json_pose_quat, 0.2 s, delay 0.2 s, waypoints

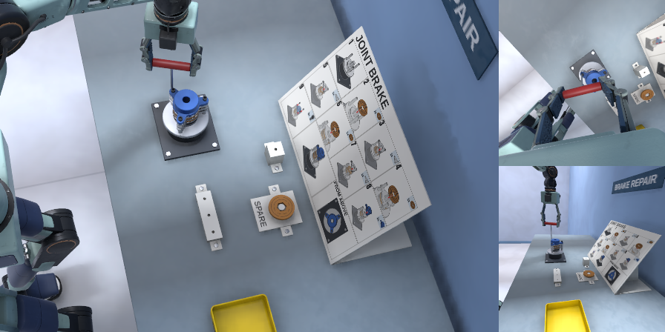R 462 208 1044, 1 1 -100, 94 -35 0, 78. Base. Camera 278 -641 2384, 19 39 -90, 96 -25 9
{"arm": {"position": [0.462, 0.208, 1.044], "rotation": [0.001, -0.822, -0.570, -0.004], "gripper": 0.078}, "base": [0.000, 0.000, 0.000]}

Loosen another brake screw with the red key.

{"arm": {"position": [0.462, 0.209, 1.050], "gripper": 0.068}}
